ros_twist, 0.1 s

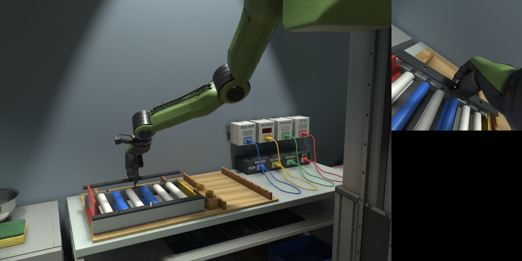R 382 -577 90, 0 -2 -100, 17 -98 2, 17, tips 15 31 124, 24 63 126, 6 63 125, -10 43 56. Base. Camera 438 504 437, -24 -95 -18, -97 25 -3

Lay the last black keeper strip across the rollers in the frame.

twist: {linear: {x: 0.001, y: 0.003, z: -0.015}, angular: {x: 0.06, y: -0.04, z: -0.04}}
gripper: {position: 0.002}
thumb: {thumb_x: 0.000, thumb_y: 0.000, thumb_z: 0.000}
index: {index_x: 0.000, index_y: 0.000, index_z: 0.000}
middle: {middle_x: 0.000, middle_y: 0.000, middle_z: 0.000}
ring: {ring_x: 0.000, ring_y: 0.000, ring_z: 0.000}
cmd_vel: {linear: {x: 0.000, y: 0.000}, angular: {z: 0.00}}
